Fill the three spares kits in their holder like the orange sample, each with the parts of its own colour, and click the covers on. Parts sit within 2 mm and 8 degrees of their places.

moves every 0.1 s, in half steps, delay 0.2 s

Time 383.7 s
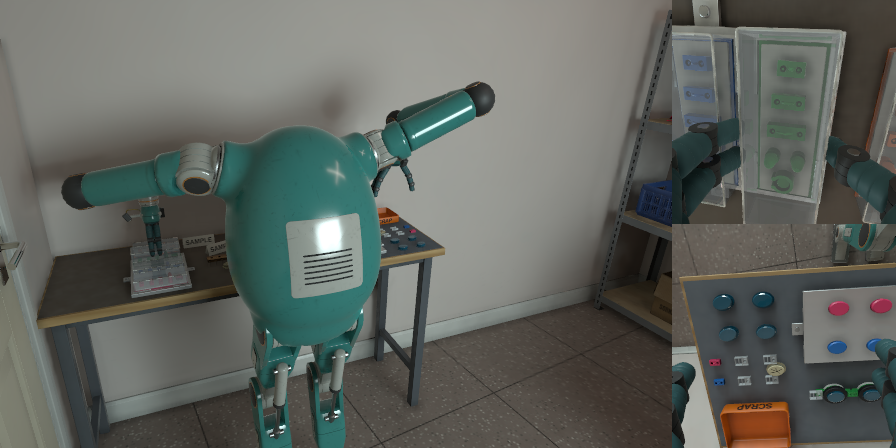C523 R555632636501600500406501465126t500425646i512574647m488574647e602549585 L357674600506598484465517592053t500535645i512465646m488465646e341603538

L502508499
L502508499
L500508500
L500508500
L500508500
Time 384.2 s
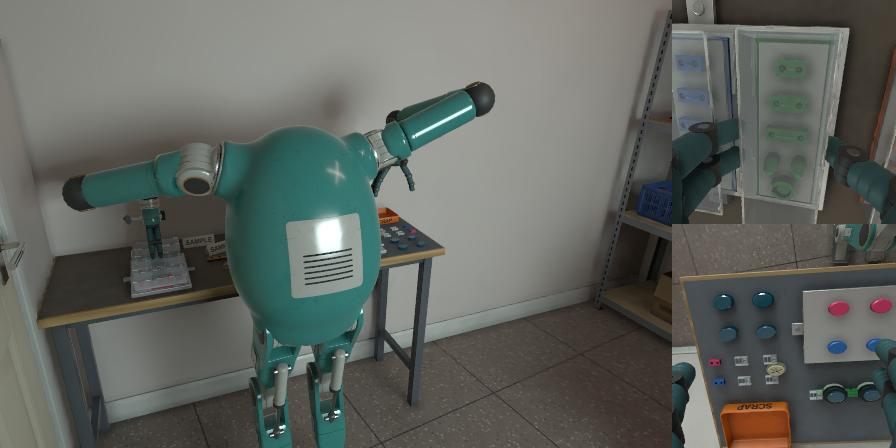C523 R555632636501600500406501465126t500425646i512574647m488574647e602549585 L357677600506598484466517592053t500535645i512465646m488465646e341604538

L500508500
L498508501
L497510499
L499514498
L499516498
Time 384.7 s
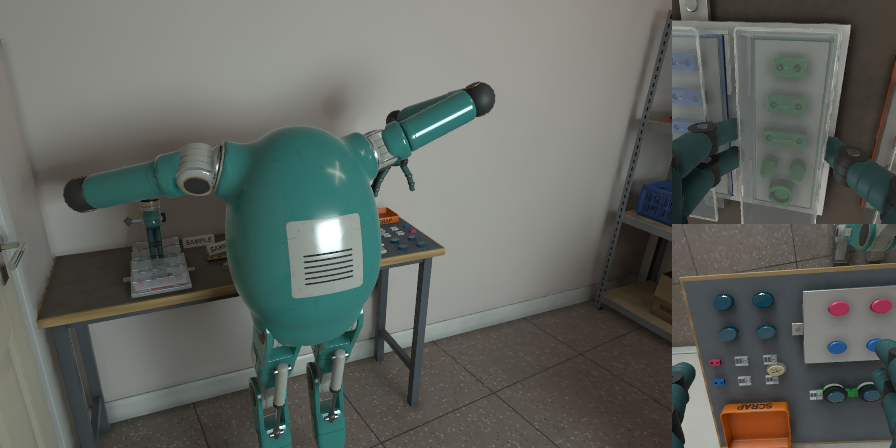C523 R555632636501600500406501465126t500425646i512574647m488574647e602549585 L358678600506599484466517592053t500534645i512464646m488464646e341605538

L499518498
L499522498
L499522498
L498520496
hold
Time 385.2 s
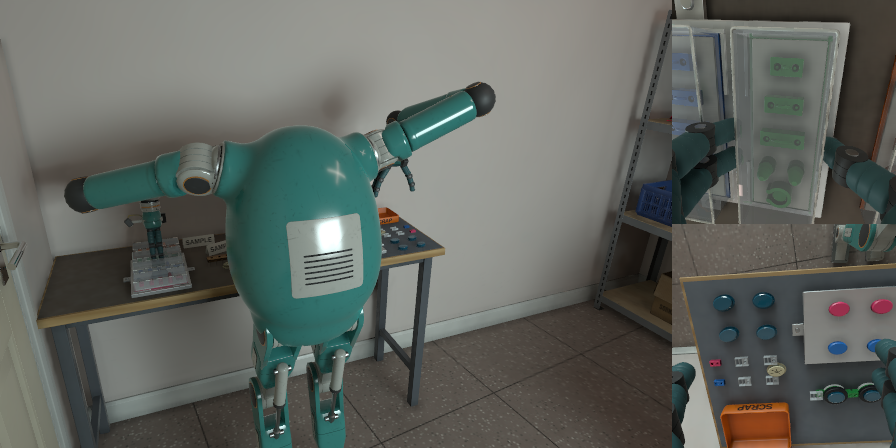C523 R555633636501600500406501465126t500425646i512574647m488574647e602549585 L358679600506599484466517592053t500533644i512463646m488463646e341606538

hold
L500512496t500492499i500509499m500509499
L500504496t500501500i500501500m500501500
L498504496t500501500i500498500m500498500
Lt500502500i500497500m500497500
Lt500502500i500497500m500497500
hold
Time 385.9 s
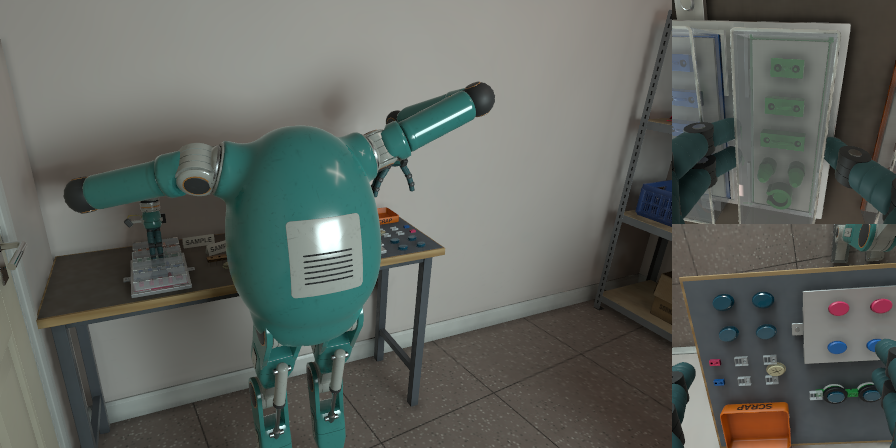C523 R555633636501600500406501465126t500425646i512574647m488574647e602549585 L357679600506599484466517592057t500535644i512461646m488461646e341605538

L502496499i500499500m500499500
L502492499i500501500m500501500
L500478500
L500460500501500502500
L499434498508500503500
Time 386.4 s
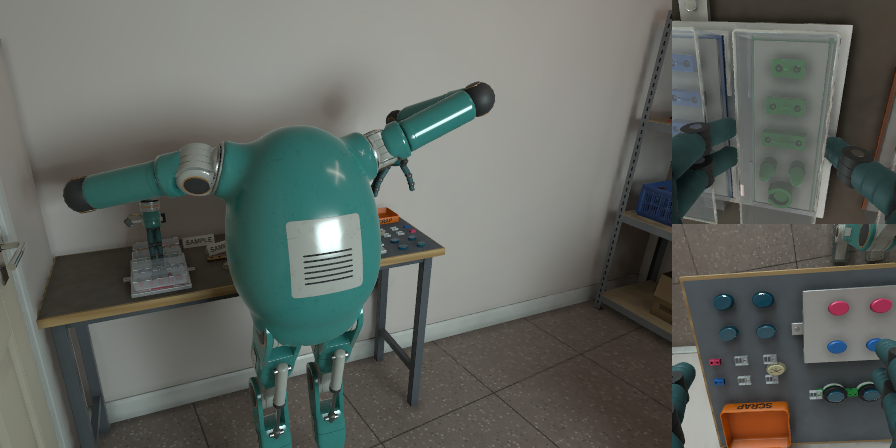C523 R555632636501600500406501465126t500425646i512574647m488574647e602549584 L358678600506598484466517592060t500537644i512459646m488460646e341605538

L502414495513500505500t500506500i500498500m500498500
L503414488516500506500t500514501i500490500m500489500
L507426482518500505500t500514501
L508462479513500505500i500492500
L508494479508500503500m500497500
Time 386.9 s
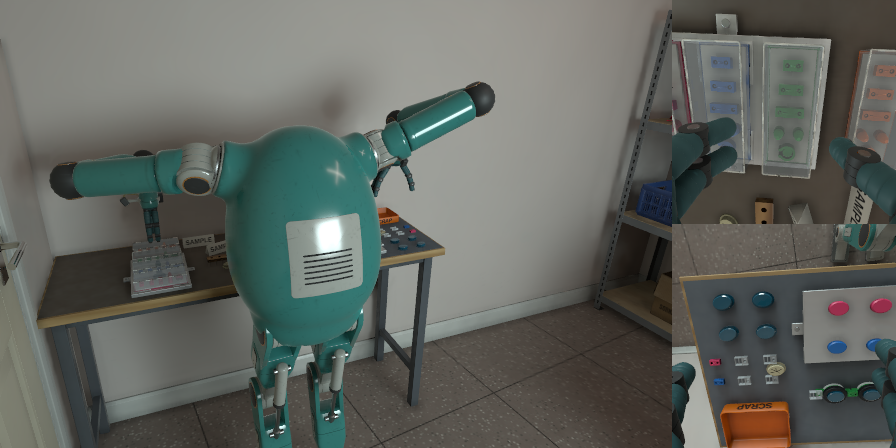C523 R555632636501600500406501465126t500425646i512574647m488574647e602549584 L358658599502600495465506594073t500545645i512455646m488455646e338594532

L505506487
hold
L500500500
hold
hold
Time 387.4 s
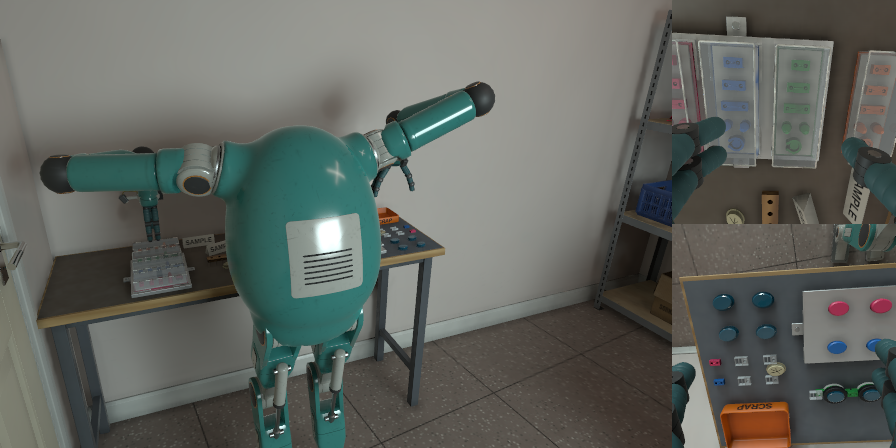C523 R555632636501600500406501465126t500425646i512574647m488574647e602549585 L359656595500600500465500594084t500551645i512450646m488450646e338588525

hold
hold
hold
hold
hold
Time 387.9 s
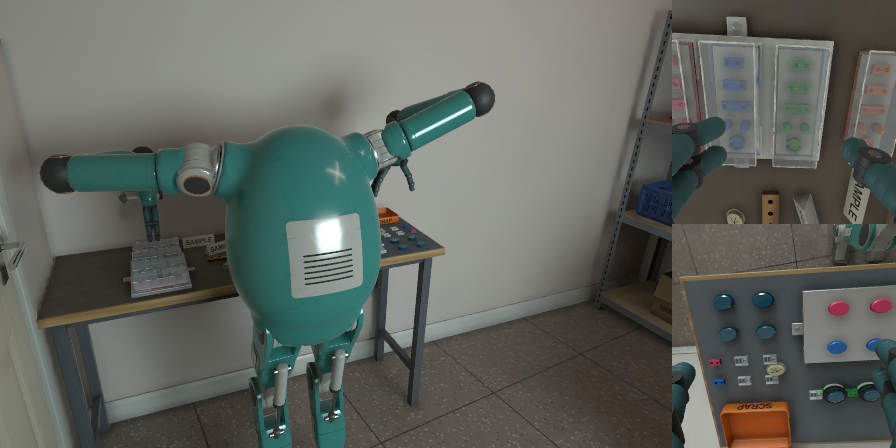C523 R555632636501600500406501465126t500425646i512574647m488574647e602549584 L359656595500600500465500594084t500551645i512450646m488450646e338588525

done
